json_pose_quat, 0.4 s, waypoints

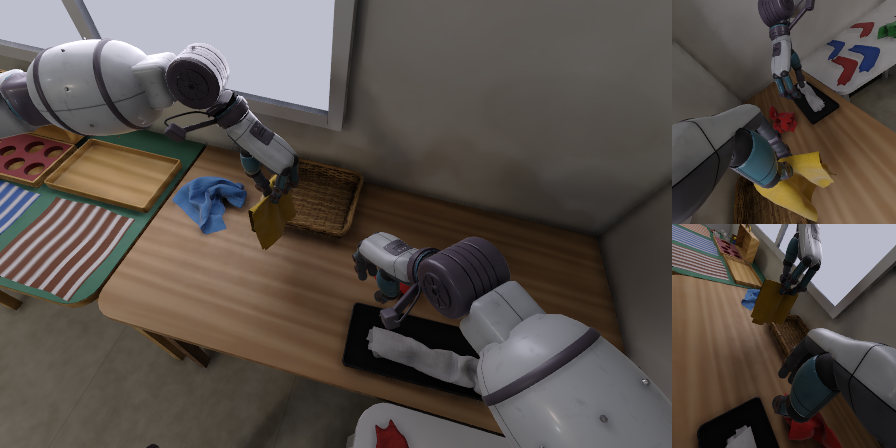R 611 -194 192, 0 0 -100, 59 81 -1, 31, tips 21 32 153, 30 84 155, 6 84 155. L 671 71 245, 1 1 -100, -21 98 0, 0, tips 21 -46 153, 31 -63 155, 6 -60 154. Base. Camera 313 -221 777, 54 22 -81, 46 -89 7
{"right": {"position": [0.611, -0.194, 0.192], "rotation": [0.002, -0.311, -0.950, 0.003], "gripper": 0.031, "thumb": [0.021, 0.032, 0.153], "index": [0.030, 0.084, 0.155], "middle": [0.006, 0.084, 0.155]}, "left": {"position": [0.671, 0.071, 0.245], "rotation": [0.003, -0.105, 0.994, 0.003], "gripper": 0.000, "thumb": [0.021, -0.046, 0.153], "index": [0.031, -0.063, 0.155], "middle": [0.006, -0.060, 0.154]}, "base": [0.000, 0.000, 0.000]}

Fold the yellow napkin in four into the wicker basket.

{"right": {"rotation": [0.002, -0.311, -0.950, 0.004], "index": [0.030, 0.083, 0.155]}, "left": {"position": [0.689, 0.081, 0.245], "rotation": [0.003, -0.107, 0.994, 0.004], "thumb": [0.022, -0.061, 0.148], "index": [0.030, -0.053, 0.151], "middle": [0.006, -0.056, 0.152]}, "base": [-0.001, 0.000, 0.000]}
